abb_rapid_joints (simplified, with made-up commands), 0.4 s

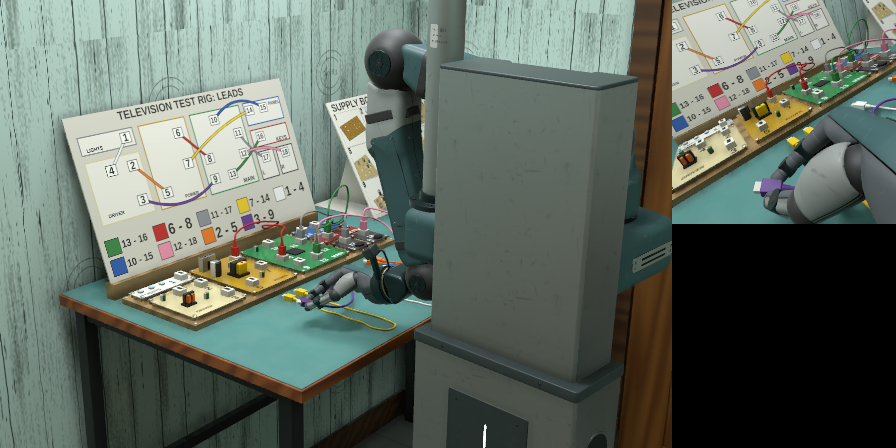R joints -99 70 128 -86 72, -49 465 46, -67 58 -47, 65 76 0, 0, tips 12 36 124, 16 56 125, 7 45 63. Torso joints 694. Base. Camera -1112 -671 698, 67 68 -31, 71 -70 0
MoveAbsJ [-98.8,69.8,128.1,-85.9,72.3], v10, fine, tool0;
g_MoveTo 0.0;
Set_thumb [12.3,35.7,123.8];
Set_index [16.1,56.0,125.0];
Set_middle [6.6,44.5,63.0];
Set_torso [694.5];
Set_base [0.0,0.0,0.0];

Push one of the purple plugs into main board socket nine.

MoveAbsJ [-99.0,63.4,127.5,-66.1,57.4], v200, fine, tool0;
g_MoveTo 0.2;
Set_thumb [16.5,45.3,120.9];
Set_index [17.2,47.3,122.2];
Set_middle [6.6,45.5,63.0];
Set_base [0.2,0.0,0.0];
